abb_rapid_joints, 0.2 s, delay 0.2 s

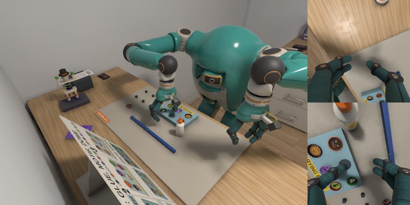R joints 111 39 -66 102 88 -99 101, 464 1 43, 6 -2 -100, 97 -25 6, 64, tips 0 -41 141, 12 40 142, -12 40 142. L joints 108 97 -64 118 -72 96 22, 428 319 117, 0 0 -100, 89 -45 0, 34, tips 0 26 146, 12 -25 147, -12 -25 147. Torso joints 383. Base. Camera 880 442 557, -51 -63 -59, -75 66 -5
T_ROB_R: MoveAbsJ [111.2,38.8,-65.7,101.9,87.9,-98.5,101.4], vmax, fine, tool0;
T_ROB_R: g_MoveTo 64.2;
T_ROB_R: Set_thumb [0.0,-40.9,140.6];
T_ROB_R: Set_index [11.5,40.4,142.0];
T_ROB_R: Set_middle [-11.5,40.4,142.0];
T_ROB_L: MoveAbsJ [107.6,96.9,-63.7,117.9,-71.7,95.7,22.2], vmax, fine, tool0;
T_ROB_L: g_MoveTo 34.2;
T_ROB_L: Set_thumb [0.0,26.4,145.9];
T_ROB_L: Set_index [11.5,-24.9,146.6];
T_ROB_L: Set_middle [-11.5,-25.0,146.7];
Set_torso [382.7];
Set_base [0.0,0.0,0.0];

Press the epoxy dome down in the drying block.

T_ROB_R: MoveAbsJ [115.2,37.6,-69.7,112.2,77.4,-101.3,112.4], vmax, fine, tool0;
T_ROB_R: g_MoveTo 64.8;
T_ROB_R: Set_thumb [0.0,-41.6,140.6];
T_ROB_R: Set_index [11.5,40.9,141.4];
T_ROB_R: Set_middle [-11.5,40.9,141.4];
T_ROB_L: g_MoveTo 34.5;
T_ROB_L: Set_thumb [0.0,26.6,146.1];
T_ROB_L: Set_index [11.5,-25.0,146.5];
T_ROB_L: Set_middle [-11.5,-24.3,146.6];
Set_base [0.0,-0.1,0.0];
